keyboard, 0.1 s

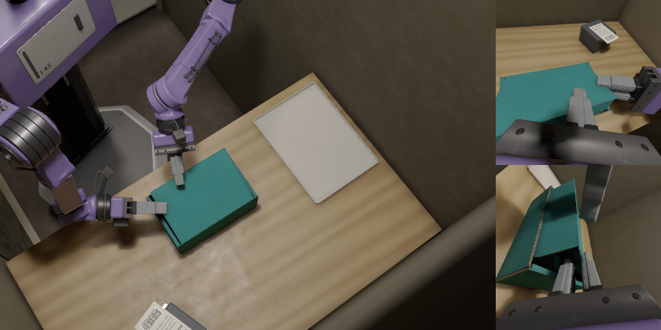R -161 1406 407, 97 23 6, 24 -93 -29, 16. L -116 1364 469, 12 65 -75, -99 0 -15, 0. Base. Camera 1527, 3 94 35, 100 -4 0

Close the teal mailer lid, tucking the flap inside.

R> a2 f1 s1 z7 L> d2 f1 s1
